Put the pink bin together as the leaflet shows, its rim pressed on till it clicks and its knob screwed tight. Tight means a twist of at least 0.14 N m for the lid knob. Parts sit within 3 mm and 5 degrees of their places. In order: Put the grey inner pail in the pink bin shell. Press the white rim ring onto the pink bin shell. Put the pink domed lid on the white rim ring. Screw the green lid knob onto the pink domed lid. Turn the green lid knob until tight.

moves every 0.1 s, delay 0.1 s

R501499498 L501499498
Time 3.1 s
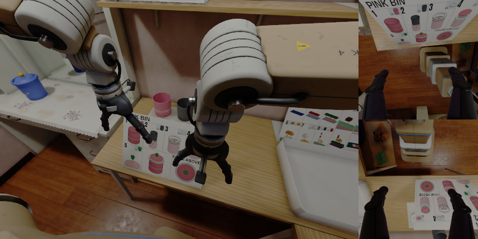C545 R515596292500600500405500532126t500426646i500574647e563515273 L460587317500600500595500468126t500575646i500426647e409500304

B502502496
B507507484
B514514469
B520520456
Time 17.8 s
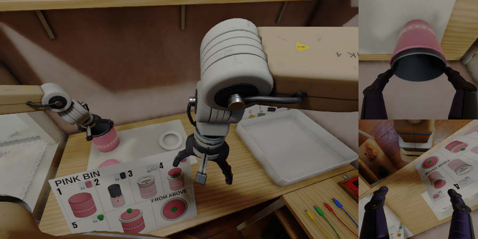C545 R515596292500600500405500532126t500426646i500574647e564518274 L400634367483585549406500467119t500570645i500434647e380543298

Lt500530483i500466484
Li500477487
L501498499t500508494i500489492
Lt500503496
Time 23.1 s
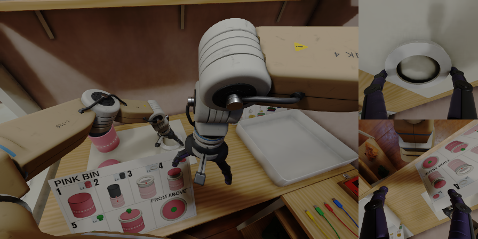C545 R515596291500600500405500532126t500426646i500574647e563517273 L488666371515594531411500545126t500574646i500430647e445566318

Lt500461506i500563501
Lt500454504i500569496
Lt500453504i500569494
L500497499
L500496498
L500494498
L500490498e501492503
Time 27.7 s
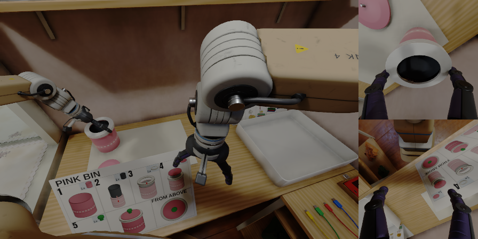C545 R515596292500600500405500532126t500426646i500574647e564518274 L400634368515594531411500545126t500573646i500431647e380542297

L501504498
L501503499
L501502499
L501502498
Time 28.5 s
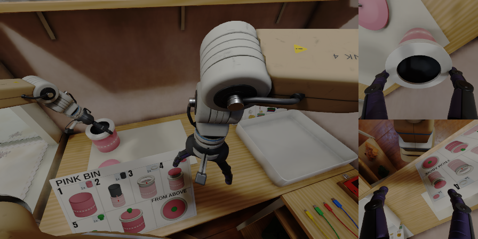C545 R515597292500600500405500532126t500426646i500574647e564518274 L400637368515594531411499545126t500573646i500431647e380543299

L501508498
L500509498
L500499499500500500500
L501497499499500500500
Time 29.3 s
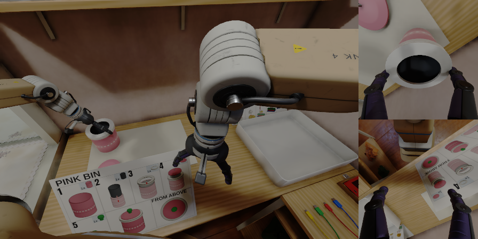C545 R515596292500600500405500532126t500426646i500574647e564518274 L400637368515594531411499545126t500573646i500431647e380543298

Lt500469506i500547502
L501498498t500493502i500511503
Lt500501500i500499500
L501496499t500503499i500497500
L501491499t500505498i500494498
L501485498499499500500t500508495i500490495
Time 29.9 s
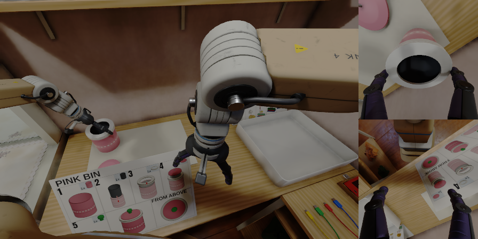C545 R515596292500600500405500532126t500426646i500574647e564518274 L400636368515594531411500545126t500577645i500427646e380543298

L501475497498491500500t500505497i500492496
L502466495497481501500
L506463488496471501500
L509466480495464501500
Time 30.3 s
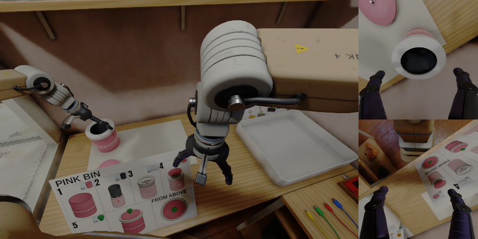C545 R515596292500600500405500532126t500426646i500574647e564518274 L401625366509595530404500527126t500583641i500419642e379539296

L512478471494461501500t500499500
L515492464493458500500
L515505462493456498500e510496511
L515515463493455497500e512498513
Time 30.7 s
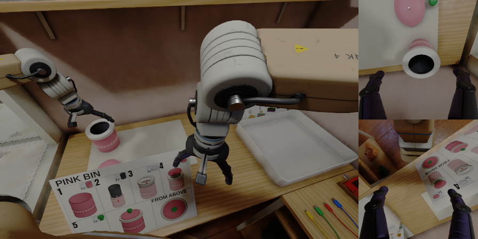C545 R515597292500600500405500532126t500426646i500574647e564518274 L405618354493597523405501468126t500582641i500419642e380537298

L514523463493454497500
L513528464494455496500
L513535465496456495500
L513542465497458494500
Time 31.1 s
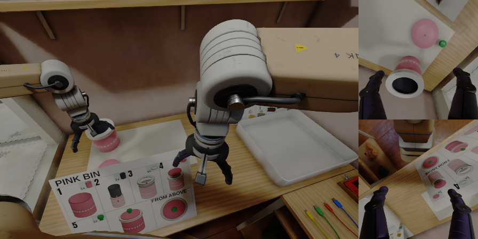C545 R515596292500600500405500532126t500426646i500574647e564518274 L411630339488599508447500415126t500582641i500419642e383541302

L511544471498474496500
L508544477
L505534486500498499500
L503525492e507509505
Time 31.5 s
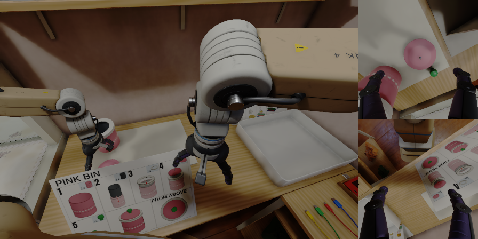C545 R515596292500600500405500532126t500426646i500574647e564518274 L415649328490599501476499403126t500582641i500419642e386549303

L502512496e504503503
hold
hold
hold
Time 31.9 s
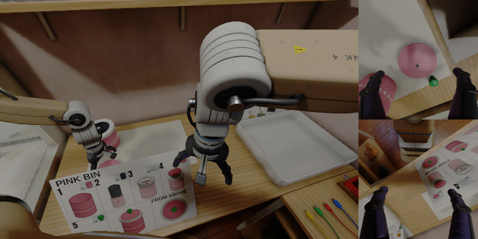C545 R515597292500600500405500532126t500426646i500574647e564518274 L415655327491600502477499403126t500582641i500419642e387550304

L500505500t500496503i500504503
L500513502
L500516501t500496503i500505503
L500516500t500499500
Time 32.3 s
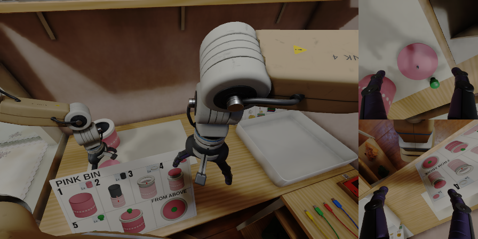C545 R515597292500600500405500532126t500426646i500574647e564518274 L415659327491600501477499403126t500578644i500422645e388553305

L501514499t500493503i500514505
L501512498t500498501i500502501
L501507498t500494502i500510503
Lt500502499i500495498
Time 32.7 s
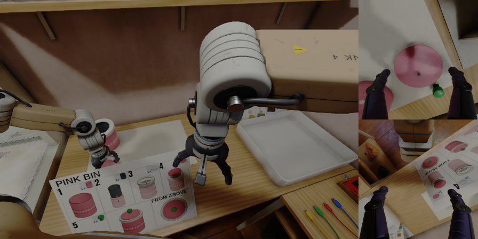C545 R515597292500600500405500532126t500426646i500574647e564518274 L415665327491600502477499403126t500574646i500429648e390556306

L500498499t500502499
hold
hold
hold
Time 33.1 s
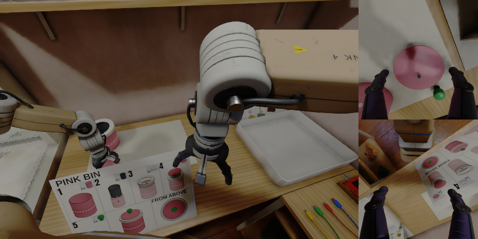C545 R515597292500600500405500532126t500426646i500574647e564518274 L415665328491600502476500403126t500575645i500425646e390556306

Lt500493501i500504501
L501499499
Lt500494500i500506500
Lt500497500
Lt500497500i500504500
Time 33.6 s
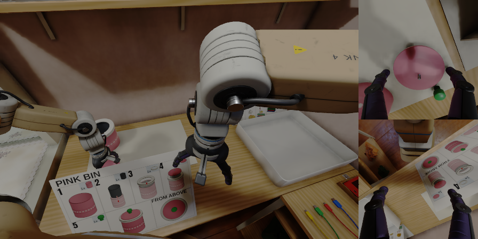C545 R515597292500600500405500532126t500426646i500574647e564518274 L415666328491600502476500403118t500567646i500432647e390556306

Li500504500
Lt500498500i500505500
Lt500498500i500504500
Lt500497500i500504500
Lt500502500i500504500
Li500504500
Lt500499500i500502500
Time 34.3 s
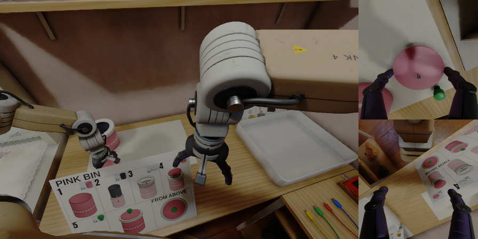C545 R515597292500600500405500532126t500426646i500574647e564518274 L415666328491600502476500403109t500565646i500440647e390556306

L500497498t500490501i500511501
L500495498t500484502i500519502
L501492499t500484501i500523501
L501487499i500524501
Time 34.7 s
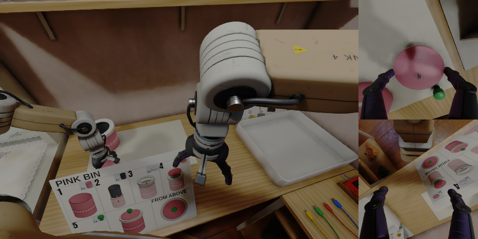C545 R515597292500600500405500532126t500426646i500574647e564518274 L415665328491600502477500403104t500562646i500442647e390555306

L501475499t500485501
L500463501
L498450504
L497443508e490474494
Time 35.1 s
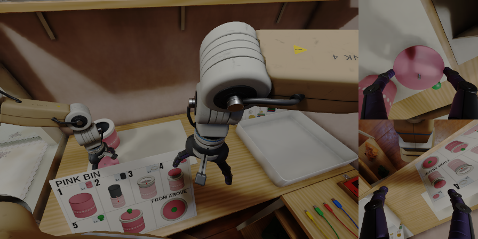C545 R515597292500600500405500532126t500426646i500574647e564518274 L415653328491600502476500403104t500562646i500442647e385548303

L495440515
Re497500500 L492444522e500475500
L489454532e507475506
L486464541e516478513
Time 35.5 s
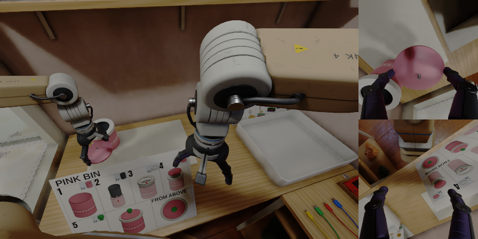C545 R515597292500600500405500532126t500426646i500574647e564518274 L412629336492600502476500403104t500562646i500442647e384537302

L483481549e525485520
L482496551
L483507548
L486513539
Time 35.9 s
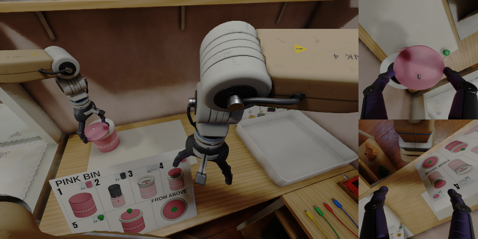C545 R515597292500600500405500532126t500426646i500574647e564518274 L405623357492600501477499403104t500562646i500442647e396534311

L491514527
L495511515
L498506505
L500501500
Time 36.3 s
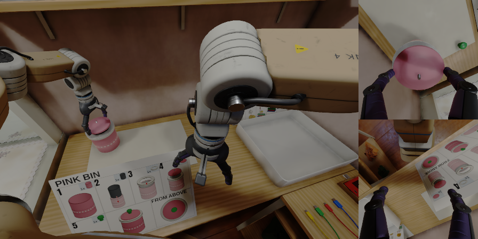C545 R515597291500600500405500532126t500426646i500574647e564518273 L401629368491600501477499403104t500562646i500442647e405539316

hold
hold
hold
hold
L500499496
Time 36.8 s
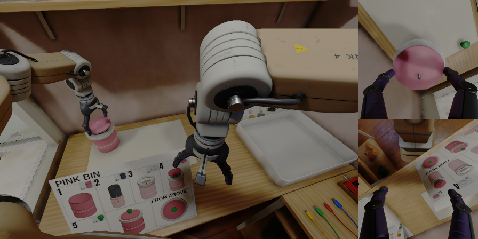C545 R515597291500600500405500532126t500426646i500574647e564518273 L401629368491600502476500403104t500562646i500442647e405539316

hold
hold
hold
L501499498
L500501497
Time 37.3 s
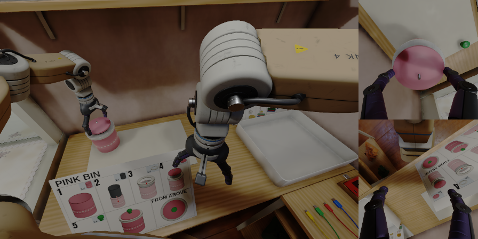C545 R515597291500600500405500532126t500426646i500574647e564518273 L400630368491600502476500403104t500562646i500442647e405539316

L499502497
L499503497
L501503497
L501503498
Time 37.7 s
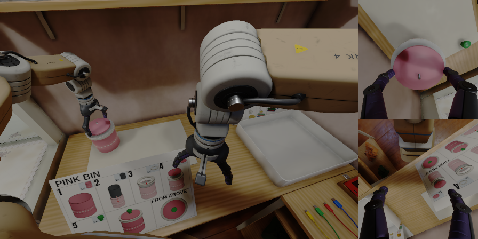C545 R515597291500600500405500532126t500426646i500574647e564518273 L400632368491600502476499403104t500562646i500442647e404540316

L501502498
Li500522501
hold
hold
